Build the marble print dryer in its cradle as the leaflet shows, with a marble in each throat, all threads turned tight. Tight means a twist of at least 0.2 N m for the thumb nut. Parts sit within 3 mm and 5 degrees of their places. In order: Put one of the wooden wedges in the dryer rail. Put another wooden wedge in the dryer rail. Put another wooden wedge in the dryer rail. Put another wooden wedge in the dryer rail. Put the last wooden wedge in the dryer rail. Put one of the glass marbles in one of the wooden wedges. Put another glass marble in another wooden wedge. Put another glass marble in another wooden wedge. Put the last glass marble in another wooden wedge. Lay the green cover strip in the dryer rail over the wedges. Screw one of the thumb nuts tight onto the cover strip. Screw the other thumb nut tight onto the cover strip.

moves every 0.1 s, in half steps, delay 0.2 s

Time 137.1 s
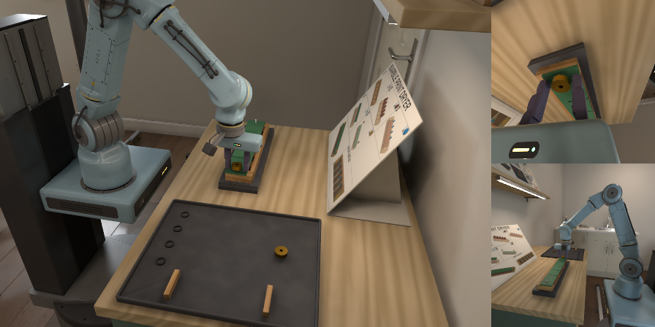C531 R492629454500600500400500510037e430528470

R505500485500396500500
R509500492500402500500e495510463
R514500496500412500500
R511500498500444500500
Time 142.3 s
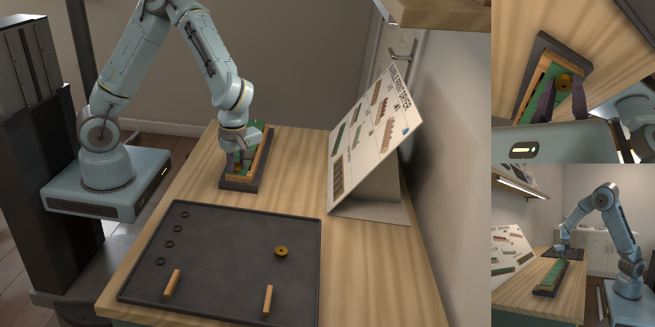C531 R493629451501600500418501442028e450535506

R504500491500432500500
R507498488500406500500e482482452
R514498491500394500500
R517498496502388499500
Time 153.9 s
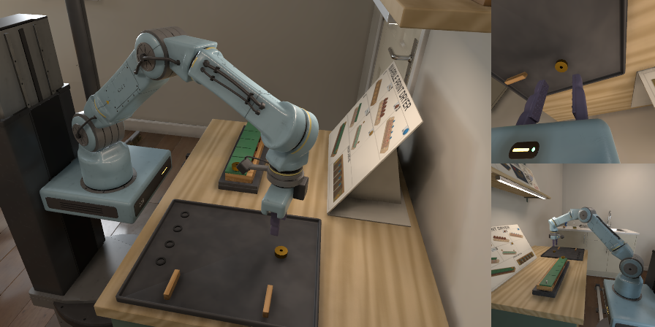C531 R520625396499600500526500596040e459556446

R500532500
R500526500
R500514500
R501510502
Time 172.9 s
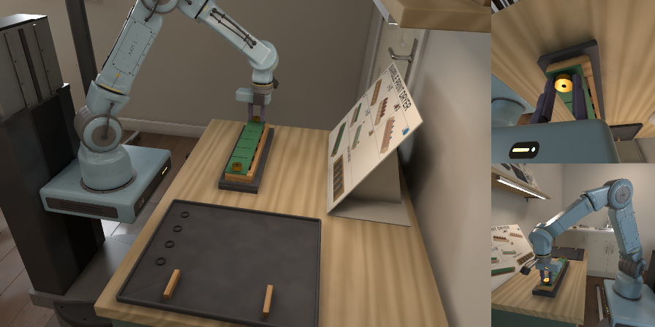C531 R513628523500600500588500453026e443535520

R488504493498614501500
R488506496500614500500
R487506499500610500500
R488506500498596501500e490516547
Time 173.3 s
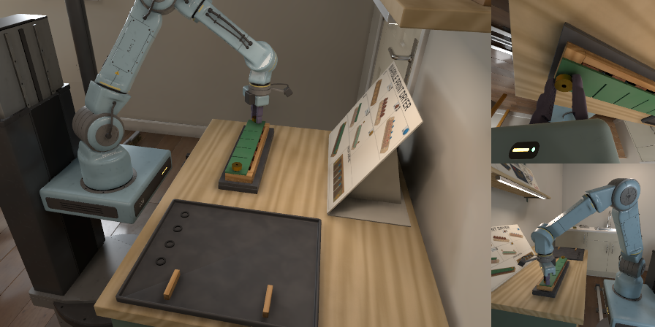C531 R511628522500600500522500402026e441536528

R491506501498572501500e492520550
R496506500498534501500e495514534
hold
R498506501500500500500
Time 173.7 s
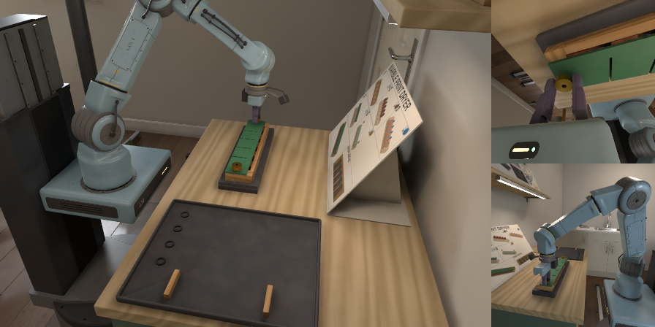C531 R510628522500600500470500405025e439539536

hold
hold
R499506498499498503511
R500506496499492503500e503508512
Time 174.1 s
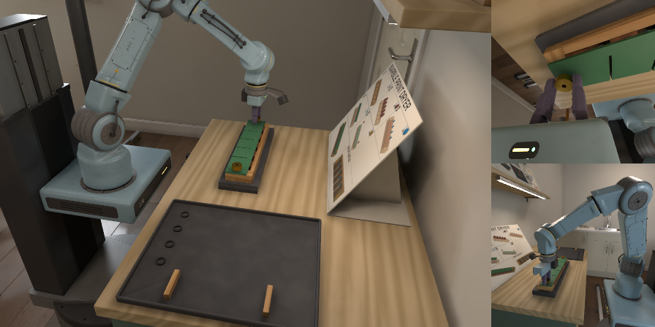C531 R510628522501600500469500405025e438539536

R503506493500462500500
R508502495500430500500
R514498496500406500500
R517500504500392500500
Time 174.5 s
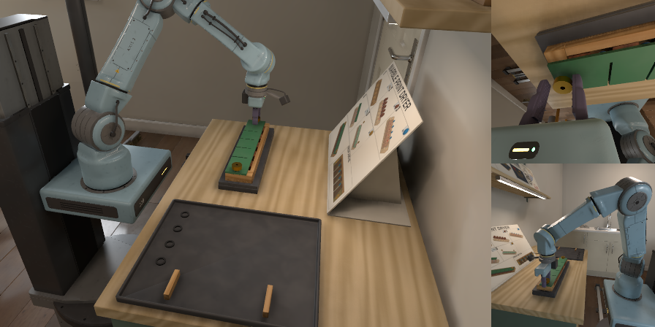C531 R510629521500600500496500400037e440539535

R514498508502386499500
R514498510502388499500
R510498512500388500500
R509500514500386500500
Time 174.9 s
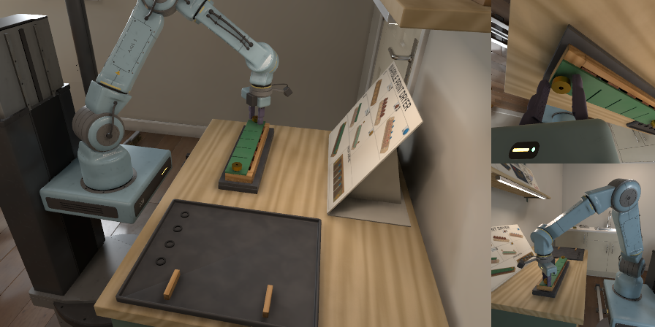C531 R514629522500600500572500430037e443537526

R505500516500386500500
R501500516500386500500
R497500518500386500500
R494500516500388500500
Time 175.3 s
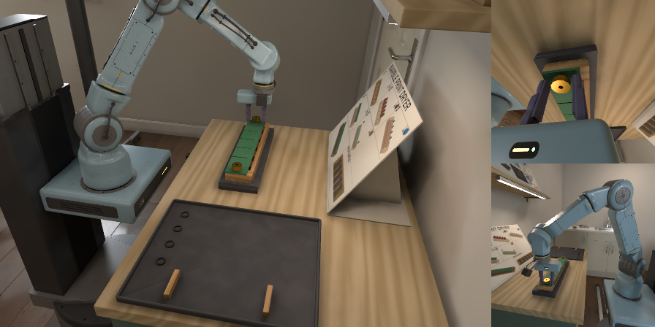C531 R515629525500600500600500510037e445536519

R490500514500386500500
R489500512500386500500
R486500509500386500500
R484500505500386500500
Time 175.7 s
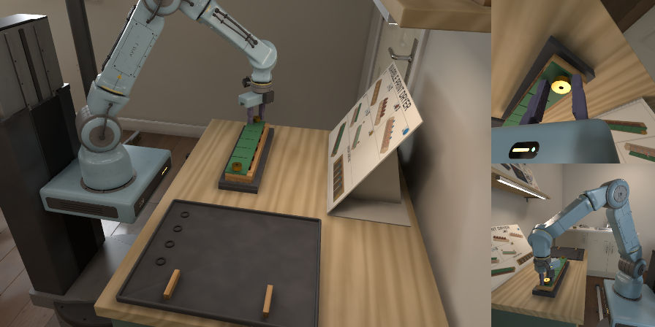C531 R513629529500600500558500582037e445534514

R482498502500386500500
R483498499500386500500
R485500495500390500500
R486500492500390500500
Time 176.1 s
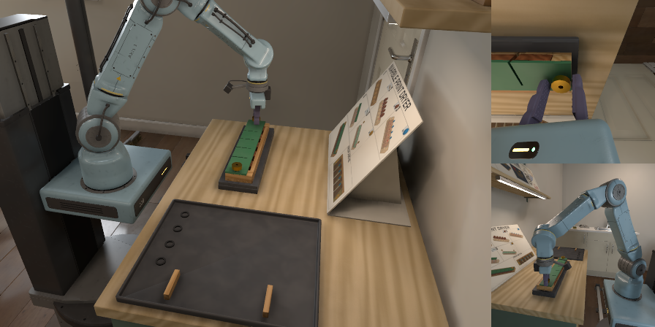C531 R509629529500600500476500597037e445533508

R488500489500392500500
R489500486502392499500
R493500485502392499500
R496500486500396500500
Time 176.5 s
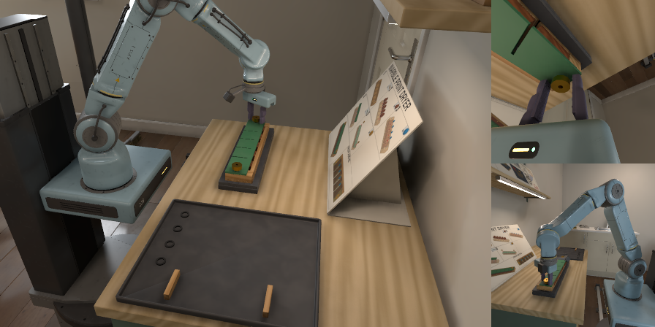C531 R507629527500600500412500547037e444532501

R500500486500398500500
R504500483500398500500e505502478
R506500484500398500500
R509500487500398500500
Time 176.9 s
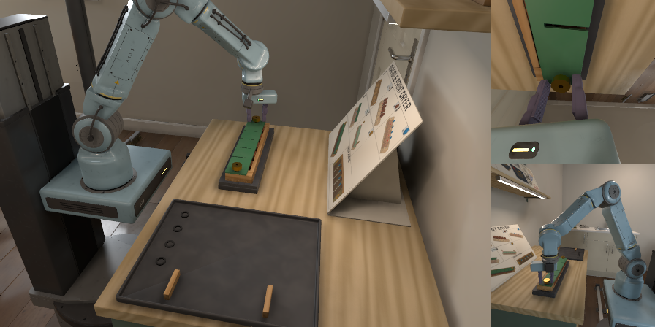C531 R506629524500600500404500471037e445532495

R510500486500396500500
R512500490500394500500
R513500494500394500500
R514500500500402500500
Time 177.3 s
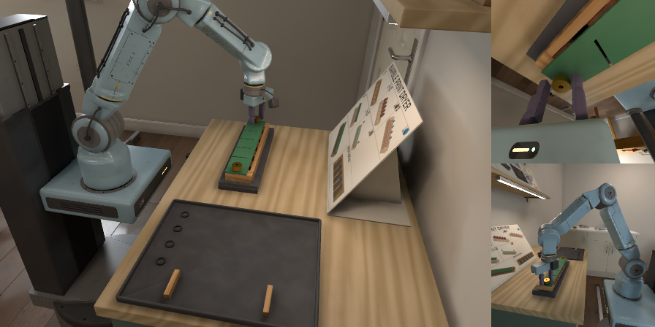C531 R509629521500600500453500412037e448533489

R512500504500418500500
R506500506500456500500
R502500503500486500463
hold
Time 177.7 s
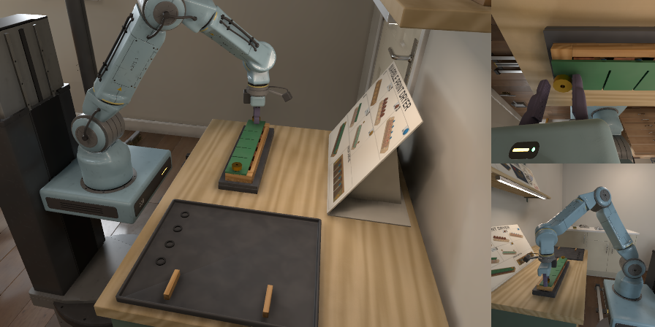C531 R511629522500600500509500400037e451536485

hold
hold
hold
hold
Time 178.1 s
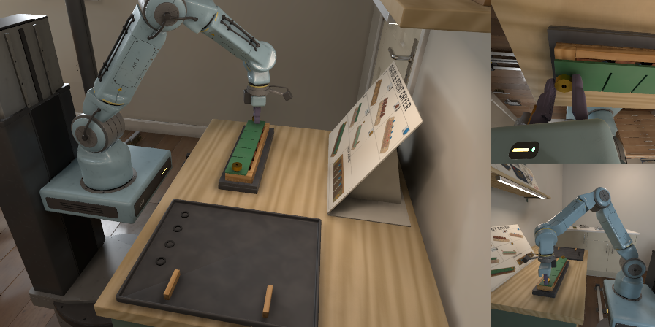C531 R511629522500600500510500400025e451536485

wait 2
R496500500500536500500
R491500501500574500500
R489500502500594500500
R489500505500602500500
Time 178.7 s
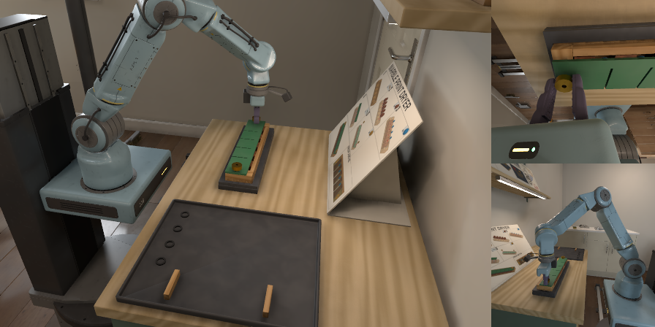C531 R510629522500600500482500402025e450535487

R490500506500606500500
R491502508500608500500
R493502512500608500500
R494502513500610500500
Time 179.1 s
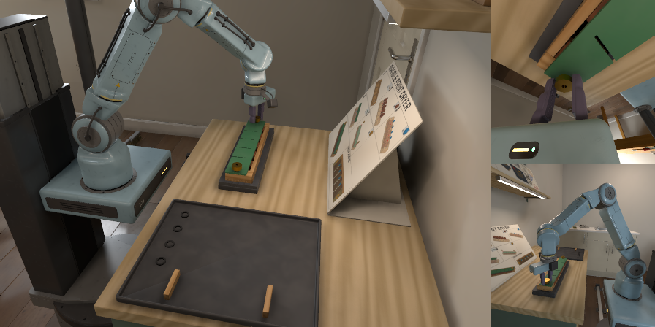C531 R508629523500600500418500443025e447533493

R497502514500606500500
R499502513500608500500
R503502512500608500500
R505502511500608500500
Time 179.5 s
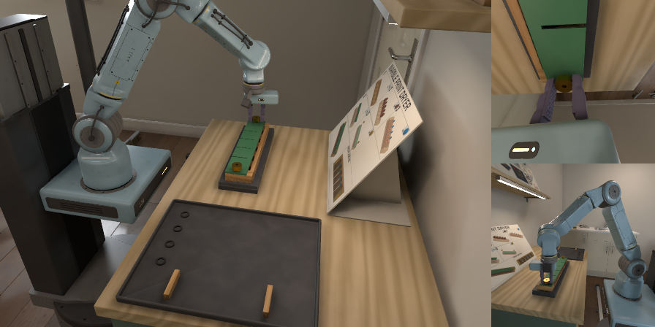C531 R507629525500600500402500522025e445532499

R508502512500610500500
R509502511500610500500
R512502507500610500500
R512502504501610502500
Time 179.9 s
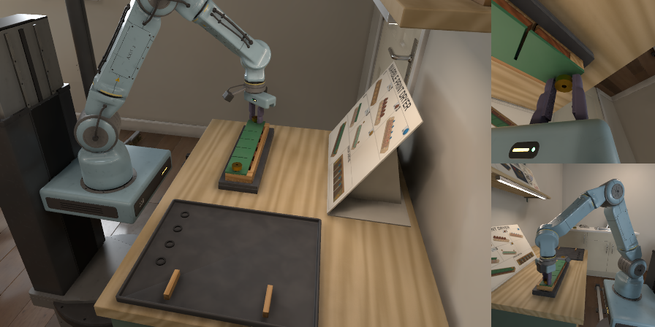C531 R509629528500600500450500587025e445532505

R513502501501614502500
R513502499500616500500
R512504497500614500500
R510504494500612500500
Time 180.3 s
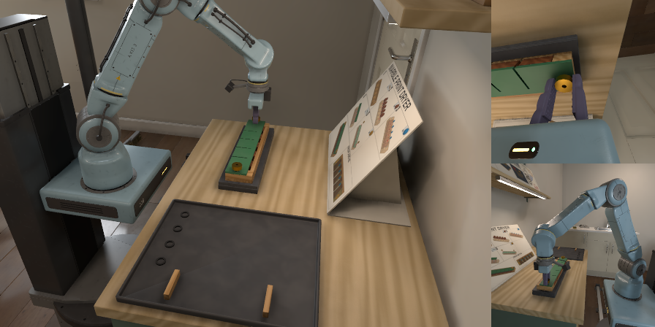C531 R511629528500600500533500595025e445533511

R509504492501614502500
R508504490501614502500
R504504488500612500500
R501504487498614501500
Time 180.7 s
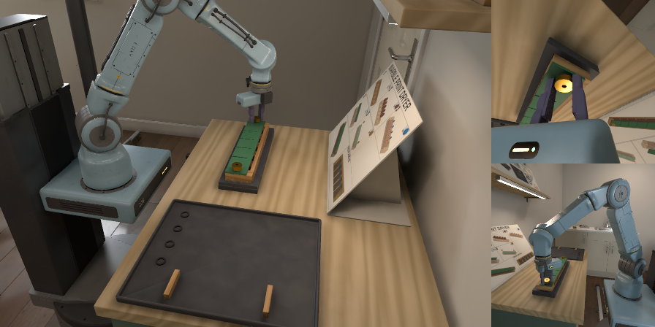C531 R513629526500600500593500537025e445535517

R499504487498614501500
R497504488500614500500
R495504489501614502500
R492506491501614502500
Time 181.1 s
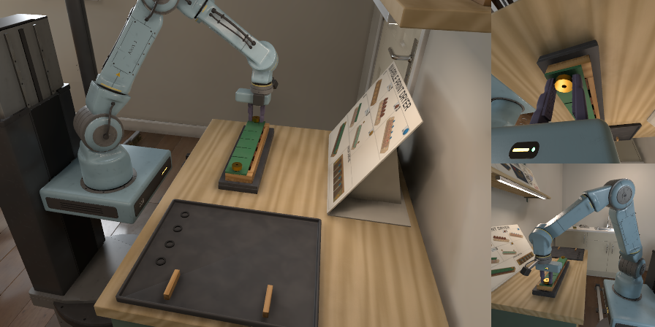C531 R513629524500600500589500454025e443536523

R490506492498614501500
R487506494498614501500
R486506497498608501500
R487506499498598501500e490520551
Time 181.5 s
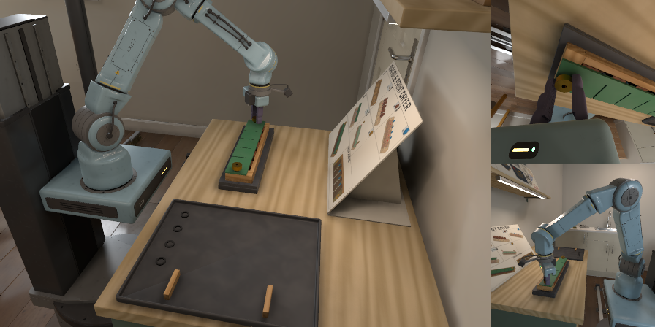C531 R511629522500600500523500403025e441537530

R491506501499572503500e493526556
R496506500498534501500e498518537
R497506499498508501500
hold
